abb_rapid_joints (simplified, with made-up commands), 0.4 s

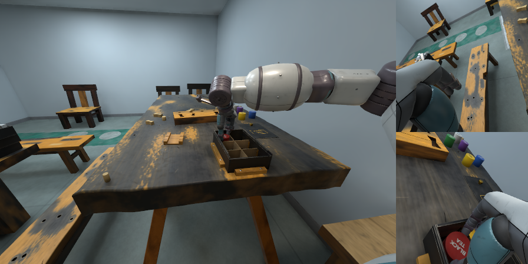R joints -5 113 43 115 73 -98 110, 657 -495 1046, 0 1 -100, 31 -95 0, 31, tips 22 23 153, 21 93 155, 9 56 79. L joints 150 58 -74 112 87 -99 53, 649 250 1286, 0 0 -100, -100 0 0, 119, tips 21 14 152, 30 -130 154, 6 -130 154. Torso joints 341. Base. Head -34 24. Camera 239 -52 1326, 76 -51 -41, -56 -83 0
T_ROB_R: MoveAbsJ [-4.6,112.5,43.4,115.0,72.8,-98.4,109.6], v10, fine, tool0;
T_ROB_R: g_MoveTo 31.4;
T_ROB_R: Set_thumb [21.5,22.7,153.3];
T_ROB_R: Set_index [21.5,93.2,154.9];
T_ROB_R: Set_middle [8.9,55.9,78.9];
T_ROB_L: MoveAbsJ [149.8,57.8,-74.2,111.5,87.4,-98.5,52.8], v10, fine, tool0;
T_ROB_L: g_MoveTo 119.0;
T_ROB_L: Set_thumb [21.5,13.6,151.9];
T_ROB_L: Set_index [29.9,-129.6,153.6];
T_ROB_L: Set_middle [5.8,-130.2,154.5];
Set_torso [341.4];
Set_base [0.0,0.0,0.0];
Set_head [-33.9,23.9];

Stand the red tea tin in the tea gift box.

T_ROB_R: MoveAbsJ [-4.5,112.5,43.5,115.0,72.8,-98.5,109.5], v10, fine, tool0;
T_ROB_R: g_MoveTo 34.3;
T_ROB_R: Set_thumb [21.9,20.4,153.3];
T_ROB_R: Set_index [21.3,95.3,155.1];
T_ROB_R: Set_middle [8.9,56.0,79.0];
Set_base [-0.1,0.0,0.0];
